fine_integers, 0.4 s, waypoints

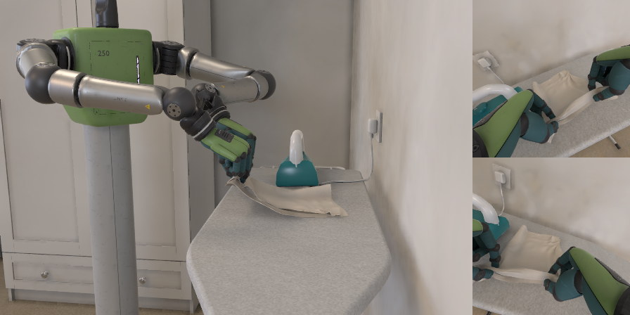R 694 -1 958, -18 29 -94, 82 57 2, 0, tips 16 39 123, 16 56 124, 7 45 65, -10 42 58, -22 41 53. L 603 78 958, 25 -25 -94, -75 -66 -3, 0, tips 16 -40 123, 16 -56 124, 7 -45 65, -10 -42 58, -22 -41 53. Camera 1581 -724 1219, -76 62 -18, 63 78 -1
69449,-67,95768,-13164,-25092,-2524,0,1589,3913,12300,1624,5585,12416,667,4450,6482,-995,4249,5752,-2176,4083,5252,60276,7815,95811,27074,-12409,5121,0,1551,-3976,12305,1622,-5571,12438,687,-4482,6477,-985,-4195,5768,-2160,-4056,5259

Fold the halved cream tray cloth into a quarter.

67450,-2426,100706,-13054,-25057,-2130,0,1551,4219,12203,1656,5303,12294,653,4380,6347,-1006,4264,5707,-2120,4073,5209,59059,6103,100777,26698,-14125,5649,0,1547,-4216,12218,1622,-5344,12367,674,-4457,6339,-1003,-4283,5680,-2107,-4108,5236
